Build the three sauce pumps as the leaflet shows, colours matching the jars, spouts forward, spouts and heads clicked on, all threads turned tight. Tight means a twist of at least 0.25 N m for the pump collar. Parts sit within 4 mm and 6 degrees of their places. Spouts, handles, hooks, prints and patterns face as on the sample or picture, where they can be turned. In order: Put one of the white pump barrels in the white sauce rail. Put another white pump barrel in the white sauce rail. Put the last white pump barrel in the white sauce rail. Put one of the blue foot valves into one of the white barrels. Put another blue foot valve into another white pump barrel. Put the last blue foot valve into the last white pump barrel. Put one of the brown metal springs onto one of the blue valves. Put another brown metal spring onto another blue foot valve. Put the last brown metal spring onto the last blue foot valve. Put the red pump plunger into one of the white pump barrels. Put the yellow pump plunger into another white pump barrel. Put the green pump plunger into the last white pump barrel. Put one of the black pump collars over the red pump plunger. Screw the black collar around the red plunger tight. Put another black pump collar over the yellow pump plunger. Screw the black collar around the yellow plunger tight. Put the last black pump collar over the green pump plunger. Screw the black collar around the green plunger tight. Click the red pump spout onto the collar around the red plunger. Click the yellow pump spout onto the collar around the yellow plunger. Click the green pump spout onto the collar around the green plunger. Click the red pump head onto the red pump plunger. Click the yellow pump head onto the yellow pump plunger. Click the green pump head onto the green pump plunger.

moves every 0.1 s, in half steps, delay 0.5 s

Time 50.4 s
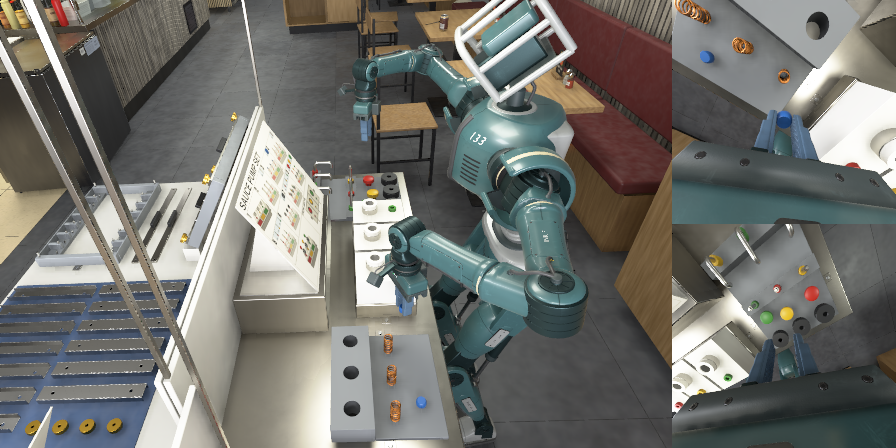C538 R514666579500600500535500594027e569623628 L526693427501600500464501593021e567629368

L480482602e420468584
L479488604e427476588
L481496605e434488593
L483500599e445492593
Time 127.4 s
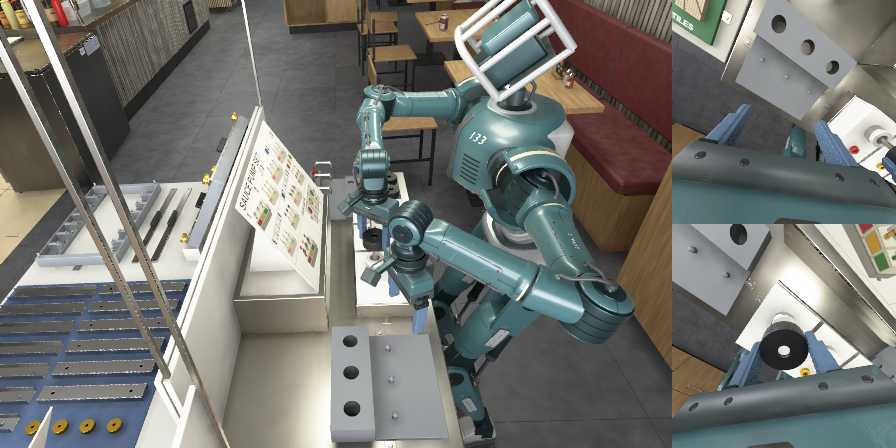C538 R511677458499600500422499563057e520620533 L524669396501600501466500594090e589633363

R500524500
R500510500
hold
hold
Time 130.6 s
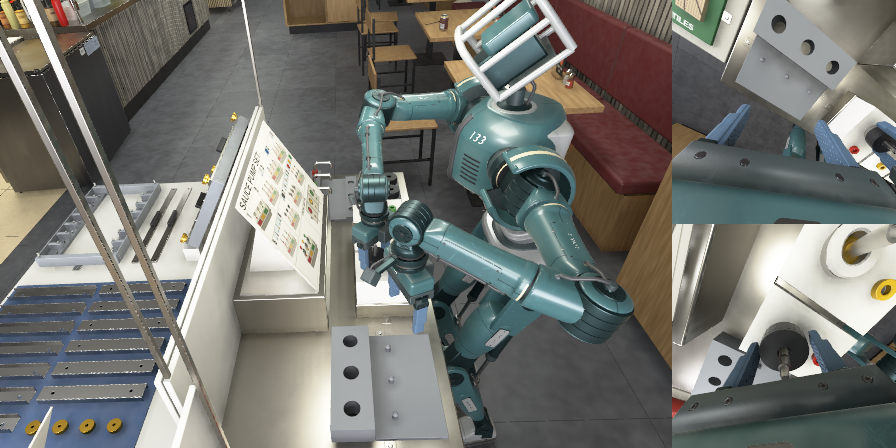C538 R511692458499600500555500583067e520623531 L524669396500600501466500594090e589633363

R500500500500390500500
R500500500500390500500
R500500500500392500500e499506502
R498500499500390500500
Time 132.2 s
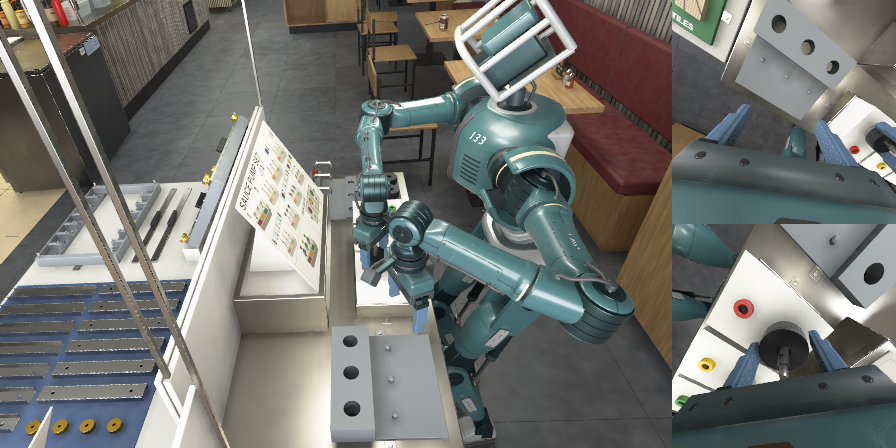C538 R512692458499600500447500415067e518630533 L524669396501600501466500594090e589633363

R500498500498392499500
R500500500499394502500
R500500500499410502500e499500497
R500500500500432500500
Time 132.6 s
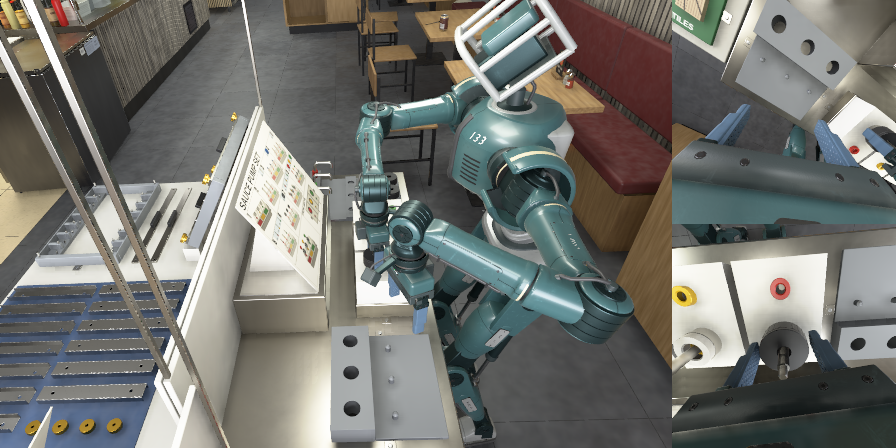C538 R511692458499600501536501407067e518631532 L524669396500600501466500594090e589633363

R500500500500464500500
R500502500500488500500
hold
R500500500500500500460
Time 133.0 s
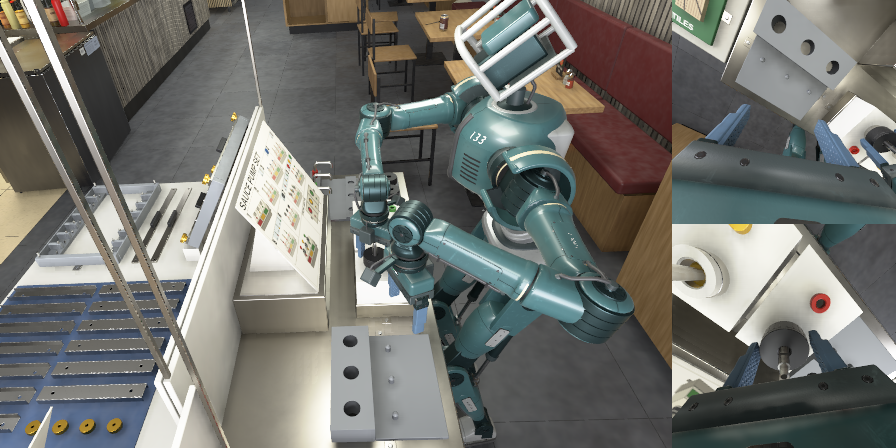C538 R511692458499600500590501456067e518632533 L524669396501600500466500594090e589633363

R500500500500500500460
R500500500500500500460
R499500502500502500490
R499500502500502500490
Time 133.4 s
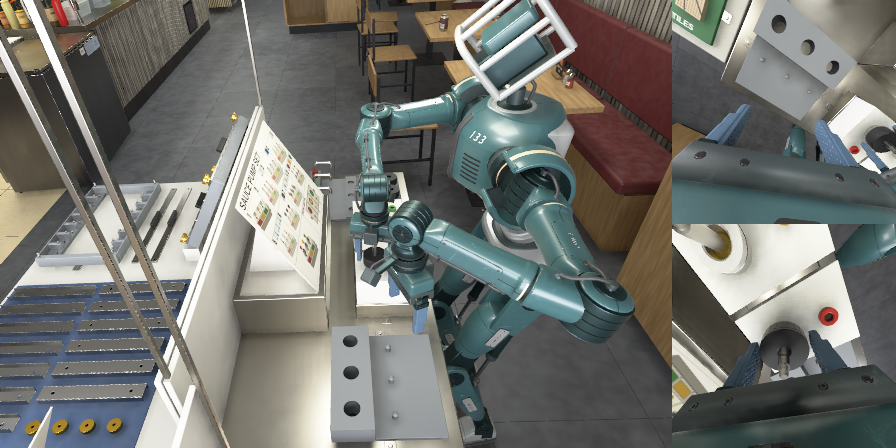C538 R511692458499600500596501472067e518632533 L524669396501600500466500594090e589633363

R499500502500500500490
hold
hold
hold
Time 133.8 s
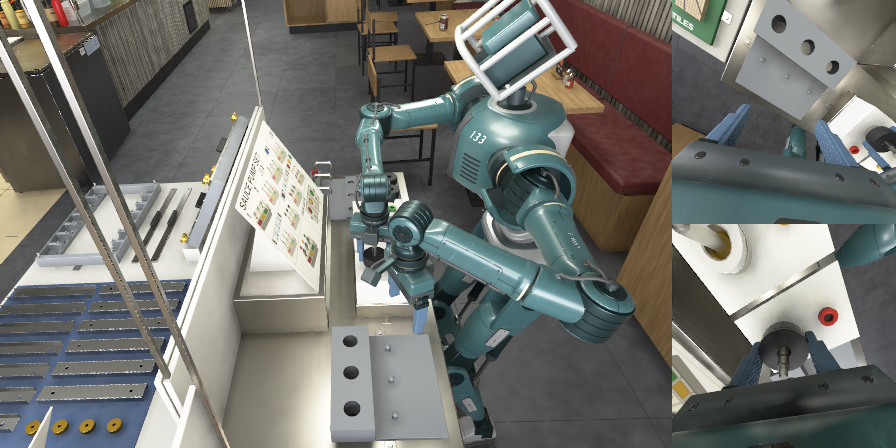C538 R512692458499600500596501472057e518632533 L524669396501600501466500594090e589633363

hold
R499500502500524500500
R499500502500554500500
R499500502500580500500e500496500
R499500502500600500500
R499500502500608500500e500494500
R500500500500610500500
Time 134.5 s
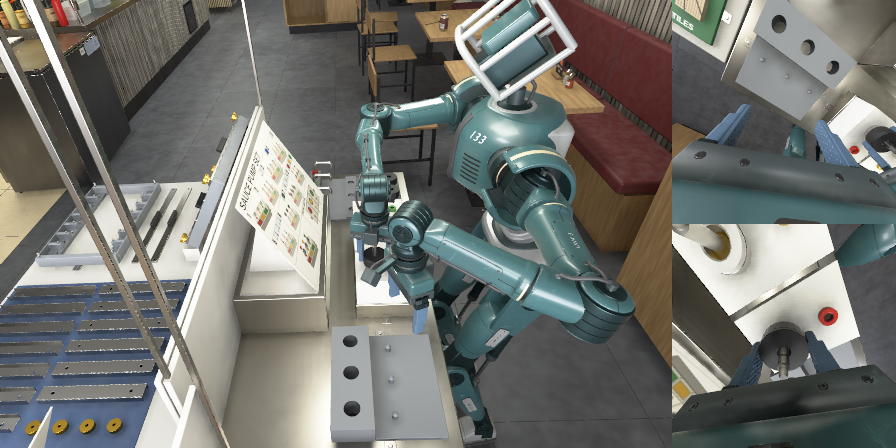C538 R512692458499600500595501470057e518632533 L524669396500600501466500594090e589633363

R500500500500612500500
R500500500500612500500e501490498
R500500500500608500500
R500500500500608500500
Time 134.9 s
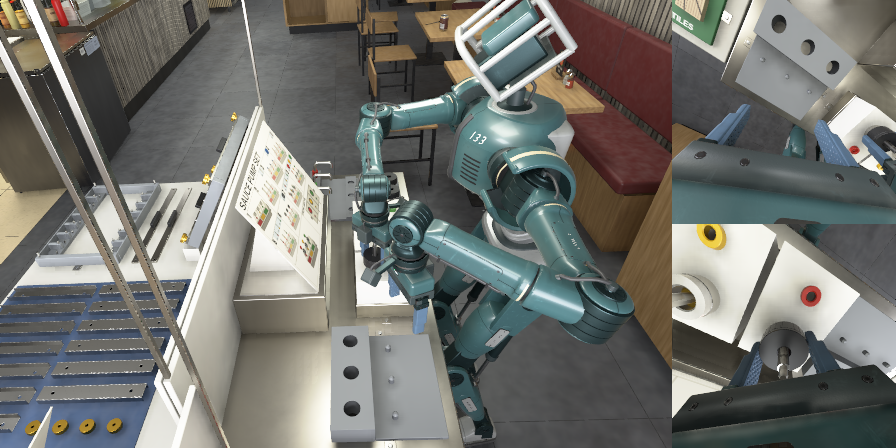C538 R512692458499600500551501414057e518631533 L524669396500600501466500594090e589633363

R500500500500610500500
R500500500500610500500e501492498
R500500500500610500500
R500500500500610500500
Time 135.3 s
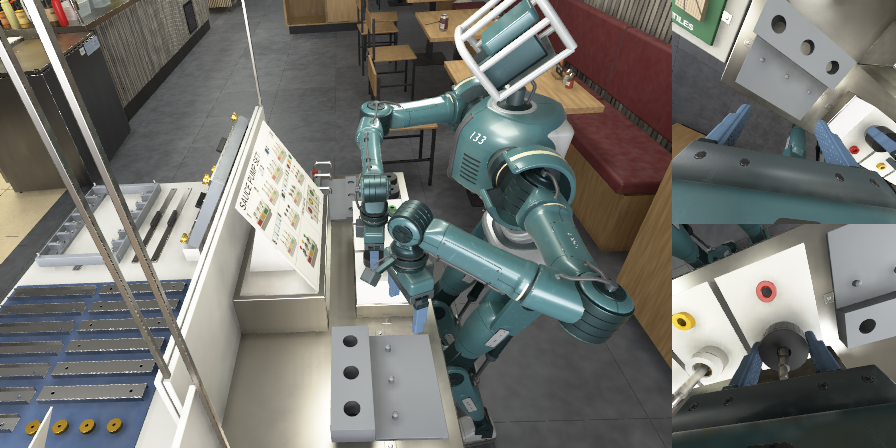C538 R512692458499600500472500404057e518630533 L524669396500600500466500594090e589633363

R500500500500610500500e501492498
R500500500500610500500
R500500500500610500500
R500500500500610500500e501492498
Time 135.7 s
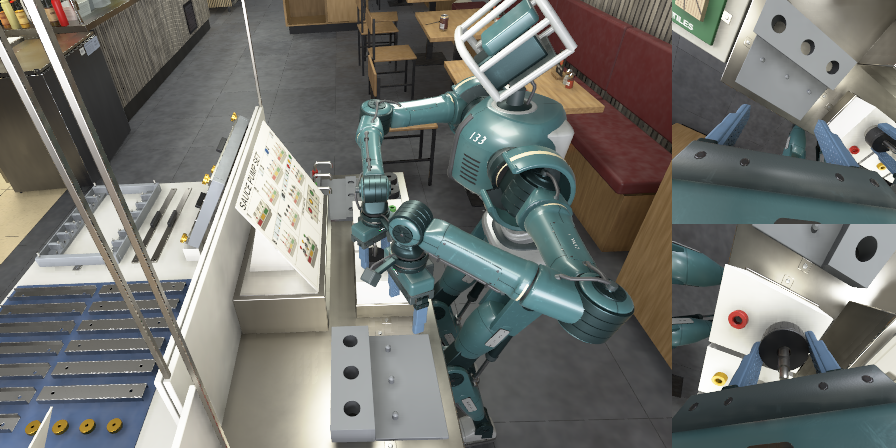C538 R512692458499600500411499455057e519629532 L524669396501600501466500594090e589634363

R500500500500612500500
R500500500500610500500
R498500499500610500500e502490497
R498500499500610500500
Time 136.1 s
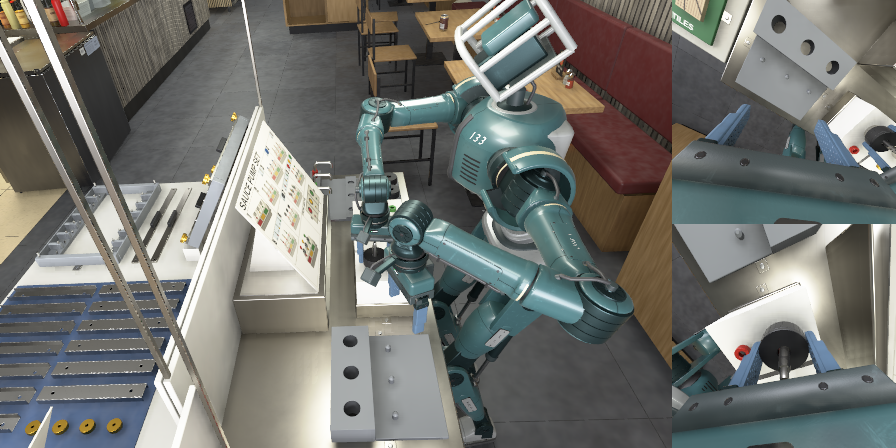C538 R512693458499600500403499524057e519628532 L524669396500600501466500594090e589633363

R500500500500610500500
R500500500500610500500e502486497
R500500500500610500500
R500500500500608500500
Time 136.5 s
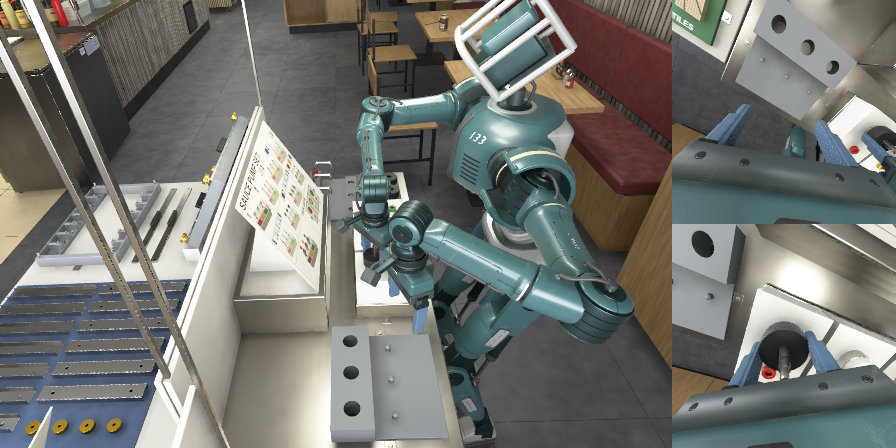C538 R512693458499600500452499588057e519627532 L524669396501600500466500594090e589633363

R499500502500608500500
R499500502500606500500e502488497
R499500502500590500500
R499500502500566500510
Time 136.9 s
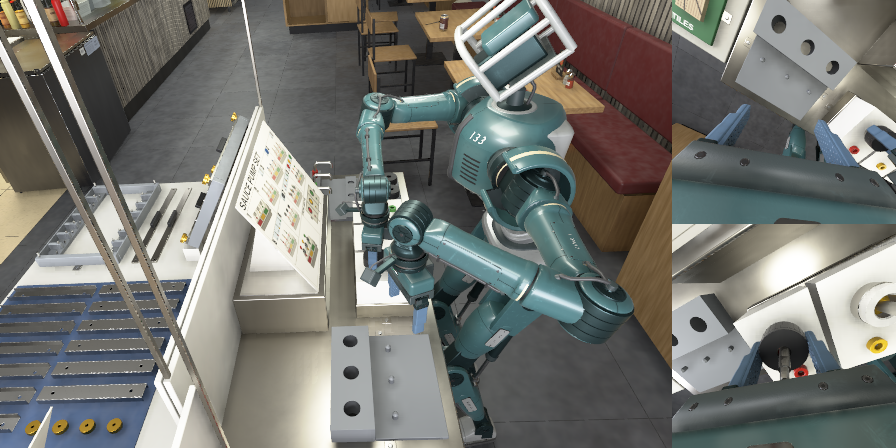C538 R512693458499600500531500595057e519625532 L524669396500600501466500594090e589633363

R499500502500538500500
hold
hold
R501500498500496500500
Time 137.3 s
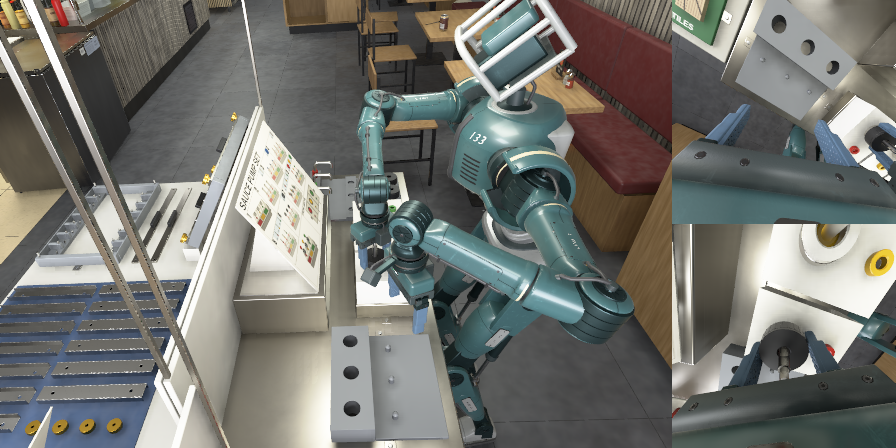C538 R512693458499600500589501545057e520623531 L524669396501600501466500594090e589633363

R501500498500476500500
R500500500500448500500e500500500
R500500500500420500500
R500500500500402500500
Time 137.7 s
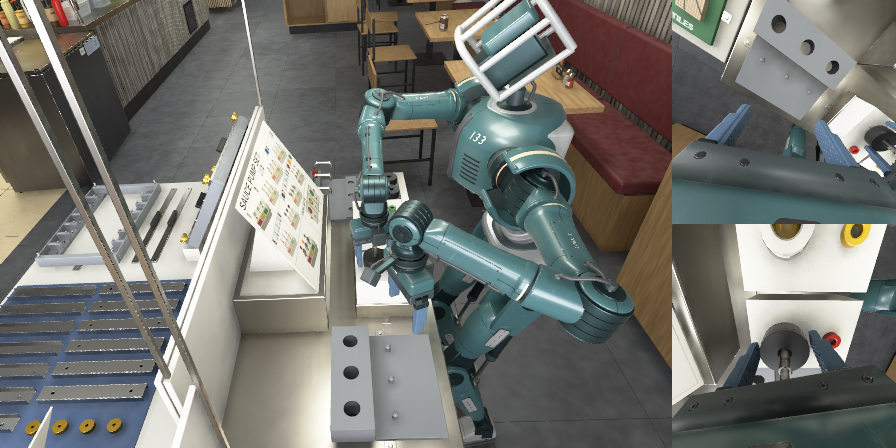C538 R511693458499600500597501523067e520622531 L524669396501600500466500594090e589633363

R500500500500392500500e498510503
R500500500500390500500
R500500500500390500500
R500500500500392500500e498510499
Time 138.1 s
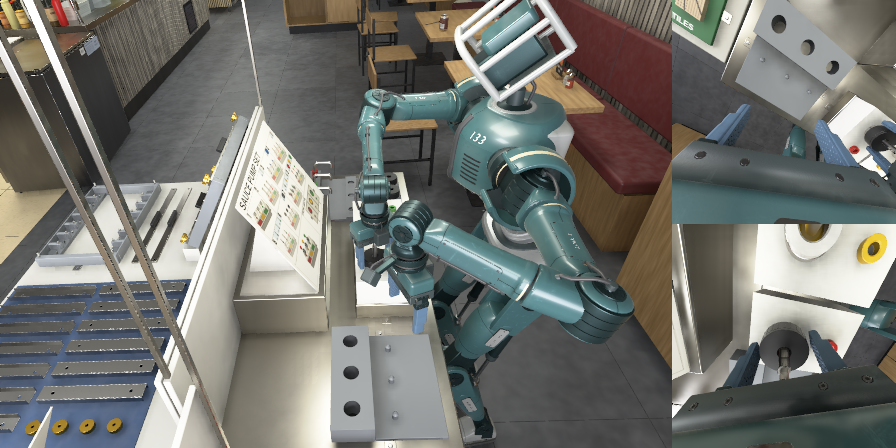C538 R511693458499600500588501548067e520622531 L524669396500600501466500594090e589633363

R500500500500392500500
R500500500500390500500
R500500500500390500500e499506502
R498500499500390500500
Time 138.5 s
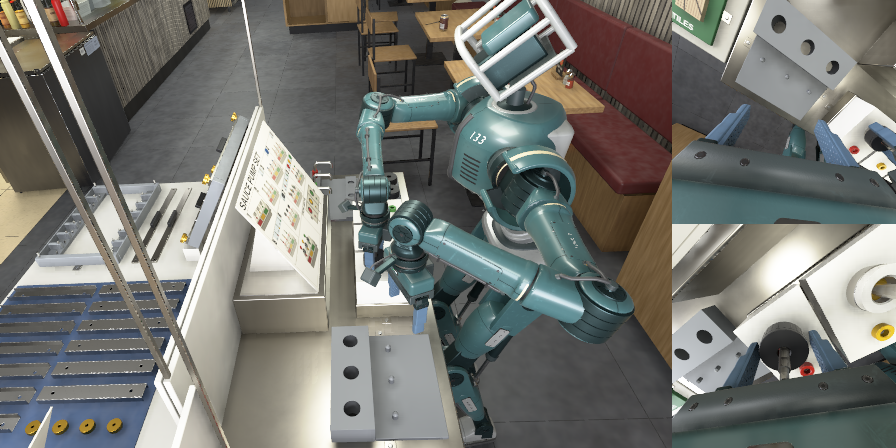C538 R512693458499600500517500599067e519625532 L524669396500600501466500594090e589633363

R500500500500390500500
R500502500500392500500e499506504
R500500500500390500500
R500500500500390500500
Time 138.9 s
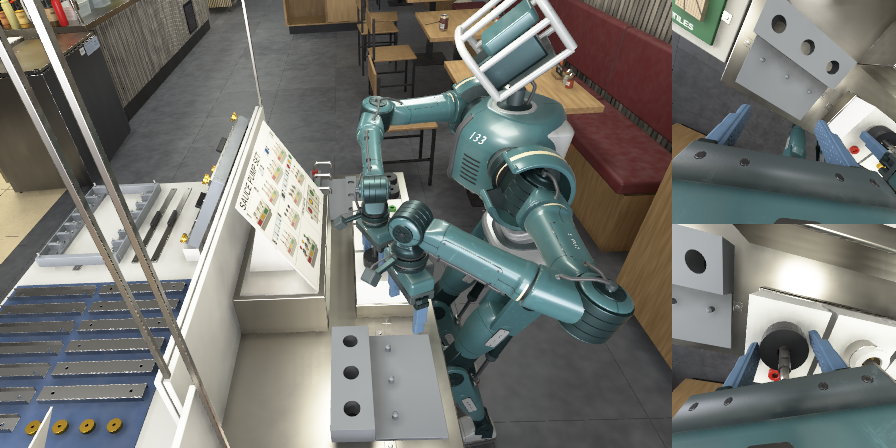C538 R512693458499600500440499580067e519627532 L524669396500600501466500594090e589633363

R500500500500390500500e500502500
R499500502500392500500
R500500500500392500500
R500500500500390500500e500502500
